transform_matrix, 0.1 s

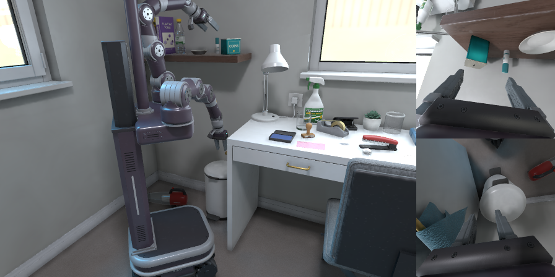R 402 246 581, 17 6 -98, -71 70 -8, 42. L 384 358 1290, 75 34 -57, -41 91 0, 94. Camera -105 -1194 1252, 26 89 -37, 96 -29 -3
right matrix: -0.688 -0.705 0.173 0.402 -0.707 0.705 0.062 0.246 -0.166 -0.079 -0.983 0.581; gripper: 0.042
left matrix: -0.521 -0.407 0.750 0.384 -0.230 0.914 0.336 0.358 -0.822 0.002 -0.569 1.290; gripper: 0.094

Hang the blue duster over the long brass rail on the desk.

right matrix: -0.688 -0.705 0.172 0.376 -0.707 0.704 0.062 0.262 -0.165 -0.079 -0.983 0.608
left matrix: -0.521 -0.407 0.751 0.383 -0.229 0.914 0.336 0.358 -0.822 0.003 -0.569 1.290
